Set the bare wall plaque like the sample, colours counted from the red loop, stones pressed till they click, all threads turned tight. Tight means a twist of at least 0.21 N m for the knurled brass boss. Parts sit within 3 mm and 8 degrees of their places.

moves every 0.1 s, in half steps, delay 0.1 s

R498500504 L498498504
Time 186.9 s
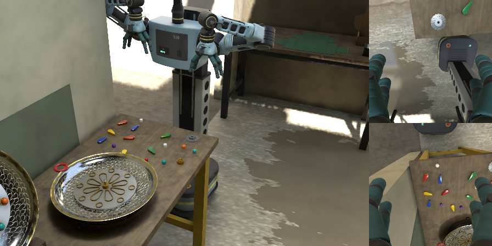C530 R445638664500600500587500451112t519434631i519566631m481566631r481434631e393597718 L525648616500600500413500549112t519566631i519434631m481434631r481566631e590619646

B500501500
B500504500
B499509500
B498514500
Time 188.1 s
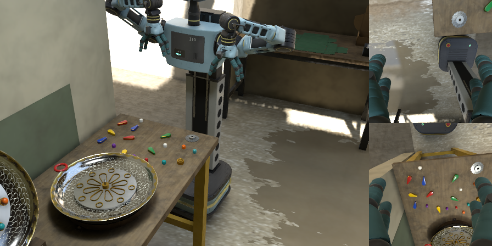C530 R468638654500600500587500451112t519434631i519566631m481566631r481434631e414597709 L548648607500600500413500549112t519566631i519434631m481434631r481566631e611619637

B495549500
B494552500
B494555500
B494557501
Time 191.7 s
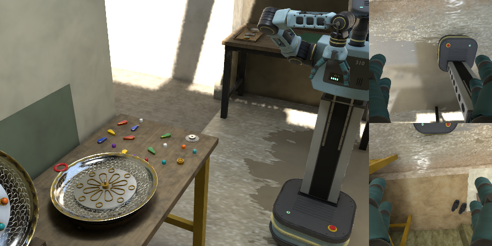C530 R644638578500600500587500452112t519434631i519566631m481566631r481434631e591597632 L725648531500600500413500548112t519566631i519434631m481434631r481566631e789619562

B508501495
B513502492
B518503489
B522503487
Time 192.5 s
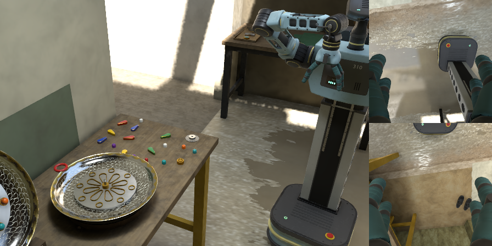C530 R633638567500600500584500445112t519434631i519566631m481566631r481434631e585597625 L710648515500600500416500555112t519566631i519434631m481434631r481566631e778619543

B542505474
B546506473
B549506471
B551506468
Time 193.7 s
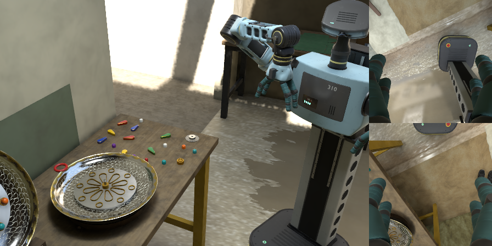C530 R578638528500600500564500423112t519434631i519566631m481566631r481434631e550597598 L636648455500600500436500577112t519566631i519434631m481434631r481566631e712619464

B563507462
B562507462
B561507462
B560507463
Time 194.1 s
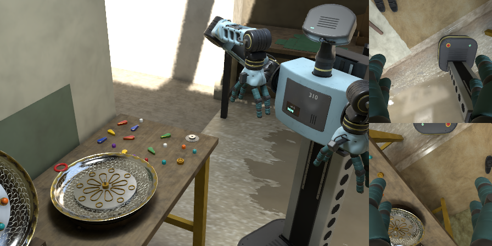C530 R554638517500600500555500416112t519434631i519566631m481566631r481434631e534597590 L603648439500600500445500584112t519566631i519434631m481434631r481566631e679619439

B559507464
B557507465
B555507466
B552506468
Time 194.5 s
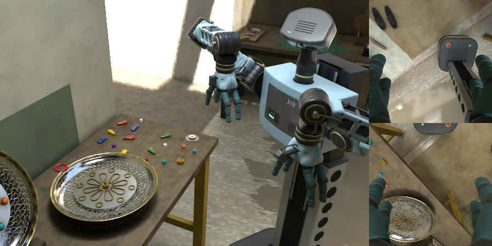C530 R531638510500600500546500411112t519434631i519566631m481566631r481434631e519597585 L571648427500600500454500589112t519566631i519434631m481434631r481566631e646619418

B550506470
B547506472
B543505473
B539505475
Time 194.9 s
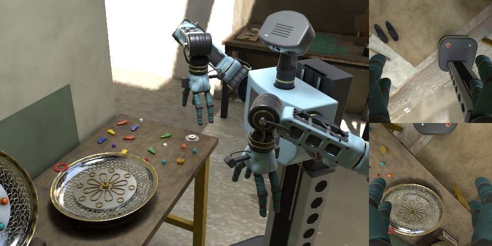C530 R510638506500600500537500407112t519434631i519566631m481566631r481434631e505597581 L543648419500600500463500593112t519566631i519434631m481434631r481566631e616619403

B536505478
B532504481
B528503483
B523503485
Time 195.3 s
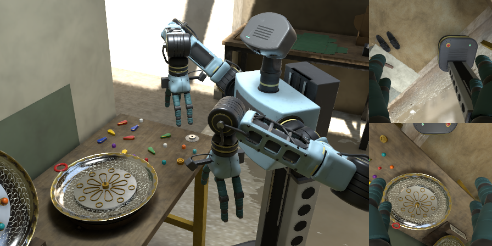C530 R496638504500600500531500405112t519434631i519566631m481566631r481434631e495597580 L523648415500600500469500595112t519566631i519434631m481434631r481566631e594619395

B519503488
B514502491
B510502494
B505501497
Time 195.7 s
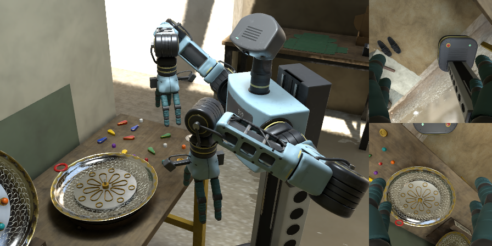C530 R488638504500600500528500404112t519434631i519566631m481566631r481434631e489597579 L513648414500600500472500596112t519566631i519434631m481434631r481566631e581619391

hold
hold
hold
hold
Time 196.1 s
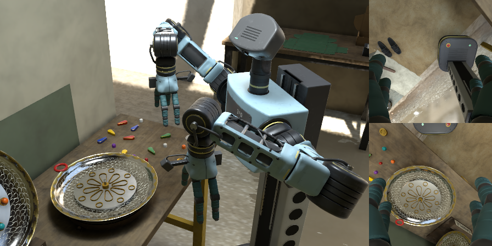C530 R488638504500600500528500404112t519434631i519566631m481566631r481434631e489597579 L512648414500600500472500596112t519566631i519434631m481434631r481566631e579619390

hold
hold
hold
hold
R501500503496498516500
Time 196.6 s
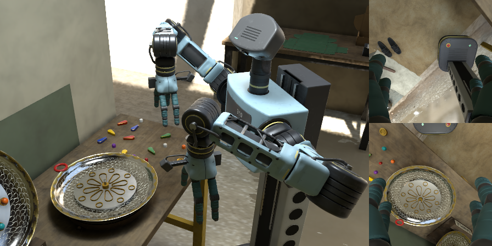C530 R488638504500600500528500404112t519434631i519566631m481566631r481434631e488597579 L512648414500600500472500596112t519566631i519434631m481434631r481566631e579619390

R499502502489498532500
R499502502485496546500
R501502503483496551500
R501502503482496553500e529478529
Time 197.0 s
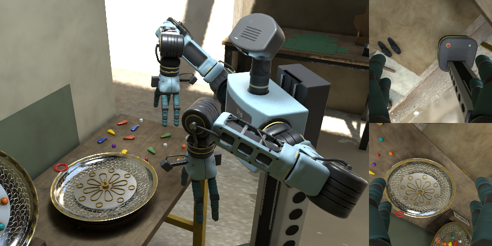C530 R487639503487599496529500404112t519434631i519566631m481566631r481434631e490596581 L512648414500600500472500596112t519566631i519434631m481434631r481566631e579619390

R499502502484496550500
R499500502489496537500
R501500503493498521500
hold
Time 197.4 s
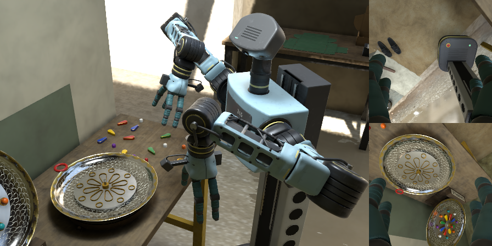C530 R486639503462592488531500405112t519434631i519566631m481566631r481434631e494593585 L512648414500600500472500596112t519566631i519434631m481434631r481566631e579619390

hold
hold
hold
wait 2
R502498505
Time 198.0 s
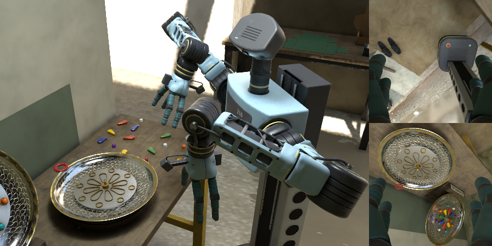C530 R486639503458590486531500405112t519434631i519566631m481566631r481434631e495592586 L512648414500600500472500596112t519566631i519434631m481434631r481566631e579619390

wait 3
R503500503
hold
hold
R483514532502500494500t500512500i500488500m500488500r500512500
R465530563505500489500
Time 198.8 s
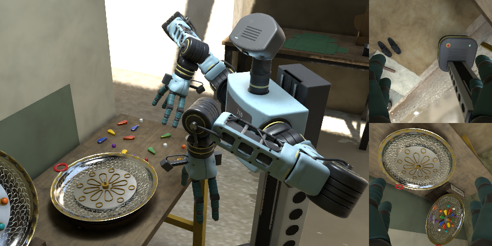C530 R487639503458590486531500405112t519434631i519566631m481566631r481434631e495592586 L512648414500600500472500596112t519566631i519434631m481434631r481566631e579619390

R459558600506498481500t500511500i500489500m500489500r500511500e490564593
R465580622508498475500t500510499i500490499m500490499r500510499
R480598632510498470500t500511500i500490500m500490500r500510500
R493606633512498466500t500511500i500489500m500489500r500511500
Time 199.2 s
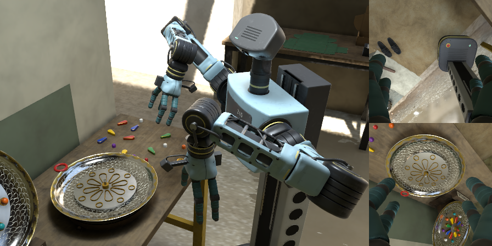C530 R481646515466593488532500405089t519448631i519553632m481553632r481447632e493601598 L512648414500600500472500596112t519566631i519434631m481434631r481566631e579619390

R501612633513498464500t500512500i500489500m500489500r500511500
R509614631516498461500t500511500i500489500m500489500r500511500
R516616630516500461500t500512500i500489500m500489500r500511500
R521618628517498459500t500511500i500489500m500489500r500511500
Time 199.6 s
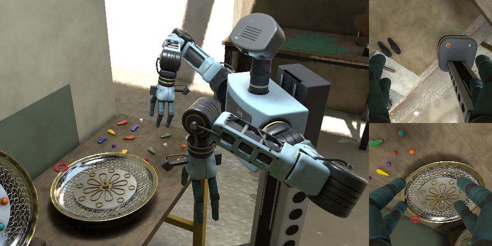C530 R480663536484599494533499406062t519462631i519540631m481540631r481460631e496617616 L512648414500600500472500596112t519566631i519434631m481434631r481566631e579619390

R526618625517498459500t500505500i500490500m500490500r500510500
R531618625517498459500t500504500i500495500m500495500r500505500
R536618623517498459500i500498499m500498499r500502499
R541620621516498461500t500509498i500489497m500489497r500511497
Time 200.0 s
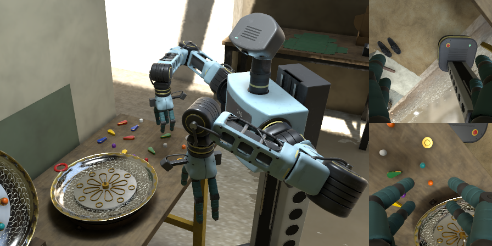C530 R483682556506600501534499406042t519471631i519530632m481530632r481470632e506633627 L512648414500600500472500596112t519566631i519434631m481434631r481566631e579619390

R548620619515498463500t500501500i500498500m500498500r500502500
R556618616515498465500t500499500
R569612611516498467500i500503501m500503501r500497501
R577604601514498471500
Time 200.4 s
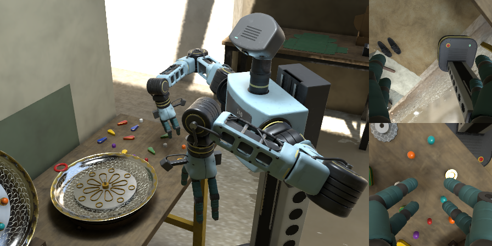C530 R490701575527596508535499406034t519475631i519525631m481525631r481475631e519643633 L512648414500600500472500596112t519566631i519434631m481434631r481566631e579619390

R578582578512498477500
R571558553
R550534531506498492500
R526520515e512494503
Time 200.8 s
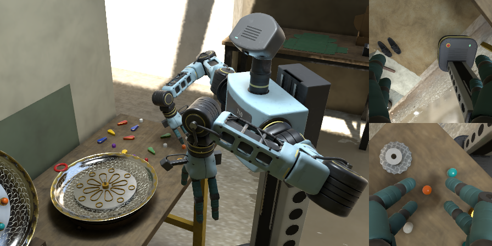C530 R502715588539591514535499406038t519473631i519527631m481527631r481473631e529646636 L512648414500600500472500596112t519566631i519434631m481434631r481566631e579619390

Re497490501
R504504502
hold
hold
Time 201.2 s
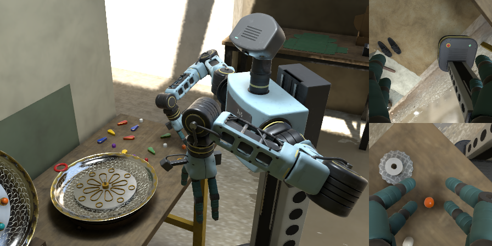C530 R505717590541590516536500407038t519473631i519527631m481527631r481473631e531645636 L512648414500600500472500596112t519566631i519434631m481434631r481566631e579619390

hold
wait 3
R501500498
hold
hold
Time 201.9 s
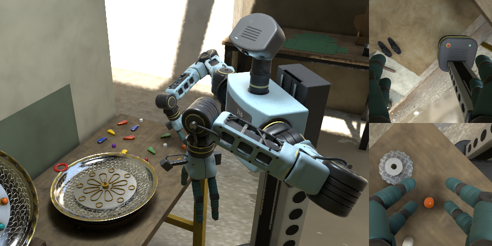C530 R505717590541590516536500407038t519473631i519527631m481527631r481473631e531645636 L512648414500600500472500596112t519566631i519434631m481434631r481566631e579619390

hold
R498506504t500501500i500498500m500498500r500502500
R498512506i500499500m500499500r500501500
R500520506
R500524504
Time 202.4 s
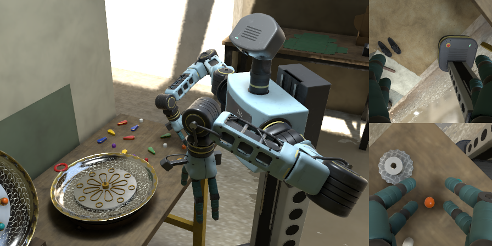C530 R505719590541590516536500407036t519474631i519526631m481526631r481474631e530645636 L512648414500600500472500596112t519566631i519434631m481434631r481566631e579619390

R501524503
R502520501
R502514501
hold
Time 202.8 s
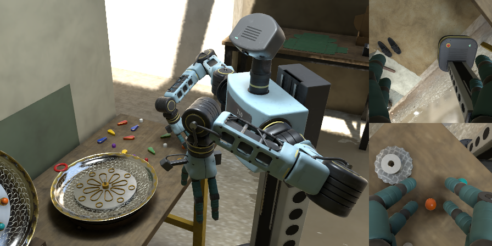C530 R505722591541590516536500407036t519474631i519526631m481526631r481474631e529645636 L512648414500600500472500596112t519566631i519434631m481434631r481566631e579619390

hold
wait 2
R500502500
R500506500
R502510501
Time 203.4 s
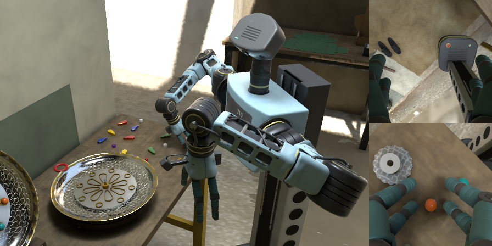C530 R505723591541590516536500407036t519474631i519526631m481526631r481474631e528645636 L512648414500600500472500596112t519566631i519434631m481434631r481566631e579619390

R502512501
R502514501
R502514501
R502514501
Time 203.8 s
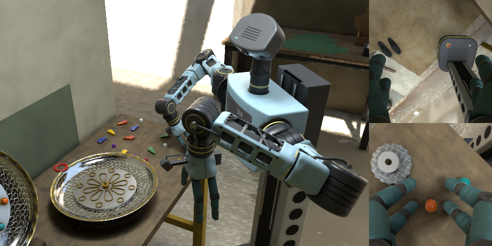C530 R505725591541590516536500407036t519474631i519526631m481526631r481474631e527645636 L512648414500600500472500596112t519566631i519434631m481434631r481566631e579619390

R502514501
R502500501
hold
hold
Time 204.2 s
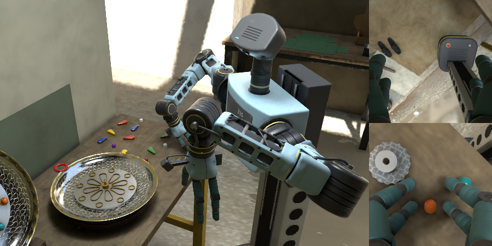C530 R505726590540590516536500407036t519474631i519526631m481525631r481473631e527644636 L512648414500600500472500596112t519566631i519434631m481434631r481566631e579619390

Rr500501500
hold
hold
R501498503t500505500i500495500m500495500r500505500
R503498503
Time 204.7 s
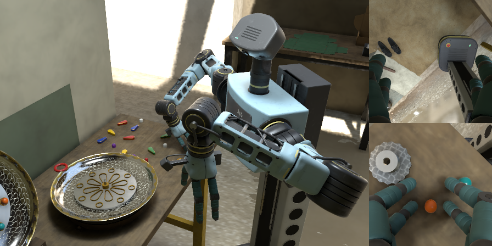C530 R505726591541590516536500407036t519474631i519526631m481526631r481474631e527644636 L512648414500600500472500596112t519566631i519434631m481434631r481566631e579619390

Rt500505500i500495500
Rt500505500i500495500m500495500r500505500
Rt500505500i500495500m500495500r500505500
Rt500505500i500495500
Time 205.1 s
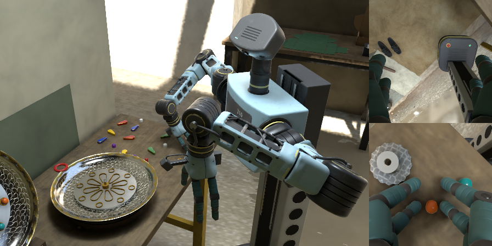C530 R505725591541590516536500407023t519481631i519520631m481520631r481480631e527644636 L512648414500600500472500596112t519566631i519434631m481434631r481566631e579619390

Rt500505500i500495500m500495500r500505500
Rt500505500i500495500m500495500r500504500
Rt500505500i500495500r500504500
Rt500505500i500495500m500501500r500499500
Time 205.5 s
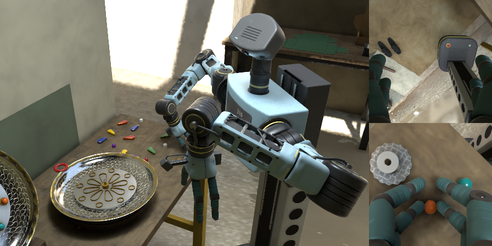C530 R505725591541590516536500407011t519487631i519515631m481516631r481484631e527644636 L512648414500600500472500596112t519566631i519434631m481434631r481566631e579619390

Rt500505500i500495500m500501500r500499500
Rt500505500i500495500
Rt500505500i500495500
Ri500495500
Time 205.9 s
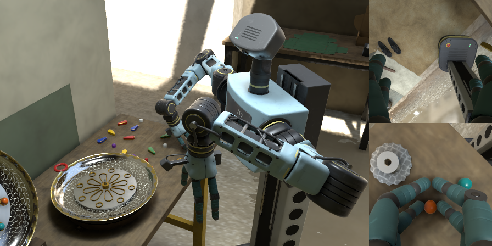C530 R505725591541590516536500407000t519493631i519509631m481516631r481483631e527644636 L512648414500600500472500596112t519566631i519434631m481434631r481566631e579619390

Rt500502499i500497499m500496499r500503499
Rt500506497i500491496m500489497r500510497
Rt500504498i500494497m500493498r500507498
Ri500495498
R502496501t500503499
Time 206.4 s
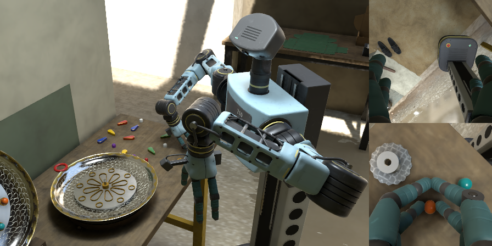C530 R505725591541590516536500407000t519495631i519507631m481514631r481484631e527644636 L512648414500600500472500596112t519566631i519434631m481434631r481566631e579619390

R502486501
R498470495i500496498
R483448473500498500500t500503499
R463430448500496500500
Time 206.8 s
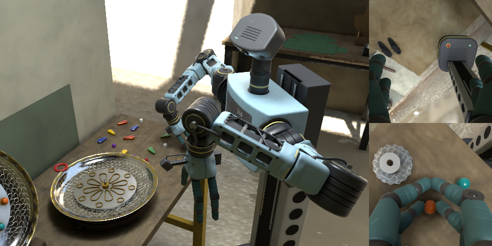C530 R505723591541590516536500407000t519495631i519507631m481514631r481484631e528644636 L512648414500600500472500596112t519566631i519434631m481434631r481566631e579619390

R440420419500492500500t500502499
R424420397500490500500
R413424382500488500500
R407430375500486500500e347466409
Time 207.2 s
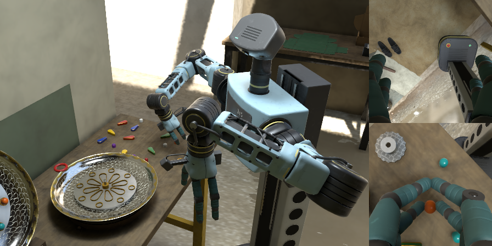C530 R495711579540590518539500408000t519495631i519507631m481514631r481484631e516643633 L512648414500600500472500596112t519566631i519434631m481434631r481566631e579619390

R405438370498486499500e354460392
R403446367498484499500i500496498
R402454364498484499500
R401462362499484502500
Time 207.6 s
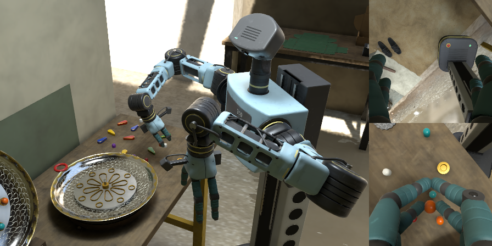C530 R480702559539590521547500412000t519494631i519507631m481514631r481484631e493638618 L512648414500600500472500596112t519566631i519434631m481434631r481566631e579619390

R400474359499486502500
R400486359497486501500
R404508365497488501500e443506340
R411530375497488503500e459514342
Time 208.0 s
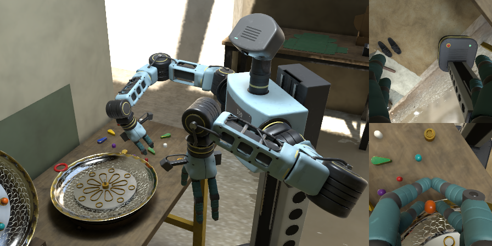C530 R464697537538589524554500416000t519495631i519507631m481514631r481484631e477635595 L512648414500600500472500596112t519566631i519434631m481434631r481566631e579619390

R432546403498490504500e475524371
R454552433
R474544463
R487530484i500497498
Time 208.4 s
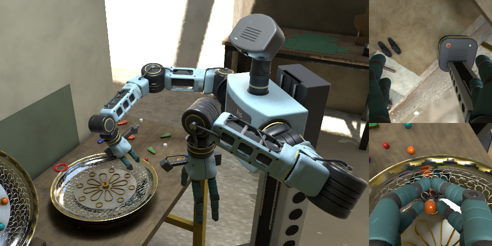C530 R453704522537589526558500418000t519495631i519507631m481514631r481484631e472638573 L512648414500600500472500596112t519566631i519434631m481434631r481566631e579619390

R495516496
hold
Rt500501499
hold
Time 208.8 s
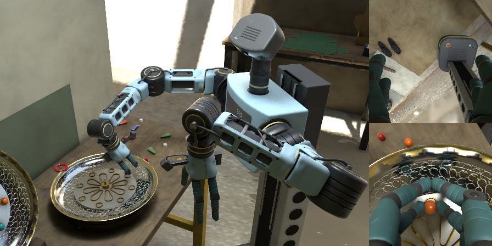C530 R452707521536590526558500418000t519495631i519508630m481514631r481484631e472640570 L512648414500600500472500596112t519566631i519434631m481434631r481566631e579619390

hold
Rt500502499
hold
R503500503
hold
Ri500496499
hold
R501498503
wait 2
R502502501
R503506499498500499500
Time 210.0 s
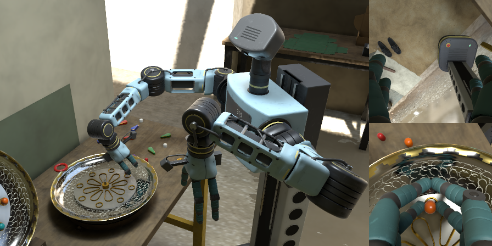C530 R452707521536590526558500418000t519494630i519507631m481514631r481484631e472640570 L512648414500600500472500596112t519566631i519434631m481434631r481566631e579619390

R503512499
R503514499
R502512501
R501510503
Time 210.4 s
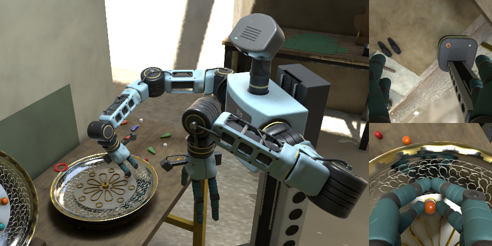C530 R452709520536590525558500418000t519494630i519507631m481514631r481484631e472641570 L512648414500600500472500596112t519566631i519434631m481434631r481566631e579619390

hold
R501502503
hold
hold
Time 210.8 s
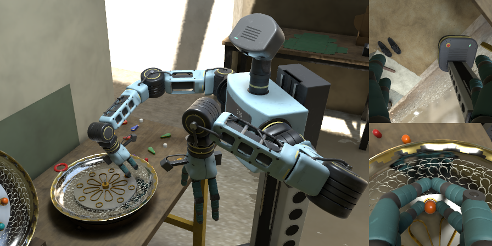C530 R452710521536590525558500418000t519494630i519507631m481514631r481484631e472642570 L512648414500600500472500596112t519566631i519434631m481434631r481566631e579619390

Rt500500499i500498499m500496499r500505499
R502496501t500494500i500505500m500500499r500501499
R502492501t500487501i500512501m500504500r500497500
R501488503t500486501i500514501m500505500r500496500
R501478503i500510500m500505500r500496500
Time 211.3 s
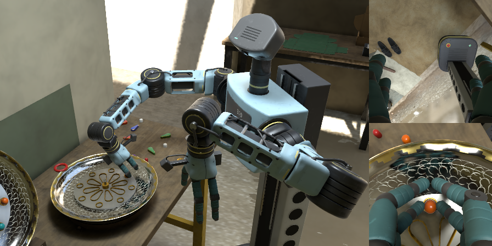C530 R452709520536590525558500418006t519489630i519511631m481516631r481484631e472642570 L512648414500600500472500596112t519566631i519434631m481434631r481566631e579619390

R500468504i500505500m500503500
R500472504t500499500r500499500
hold
Rt500501500i500499500
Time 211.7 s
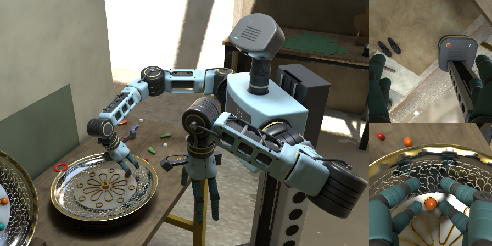C530 R452706521536590525558500418025t519479631i519520631m481520631r481480631e472640571 L512648414500600500472500596112t519566631i519434631m481434631r481566631e579619390

hold
hold
Rt500505500i500495500m500495500r500505500
Ri500495500
R502498501502500501500t500505500i500495500m500495500r500505500
